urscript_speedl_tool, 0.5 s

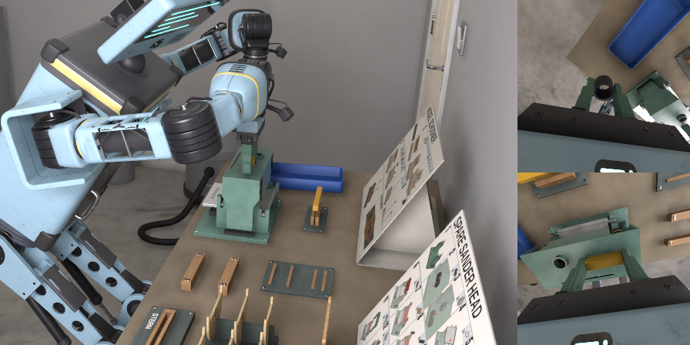R 5 586 1482, 0 100 0, -17 0 -99, 60. L 11 540 1816, 1 100 0, 35 0 -94, 32. Base. Camera 752, 2 38 92, 100 -4 0

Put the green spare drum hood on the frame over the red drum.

speedl(in_tool([0.002, 0.002, 0.012, 0.00, 0.00, 0.00]), a=5) # right
rq_move(143) # right
speedl(in_tool([0.000, 0.000, 0.000, 0.00, 0.00, 0.00]), a=5) # left
rq_move(208) # left
set_base([0.000, 0.000, 0.000])
